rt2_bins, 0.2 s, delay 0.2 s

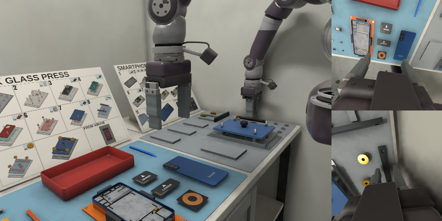R 435 -313 33, 1 -5 -100, 1 -100 5, 36. L 369 307 175, 1 0 -100, 2 -100 0, 88. Base. Camera 38 686 322, 65 -72 -25, -75 -66 -4

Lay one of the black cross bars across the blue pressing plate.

0 128 128 122 128 128 128 157 128 128 128 128 128 128 15 128 128 128
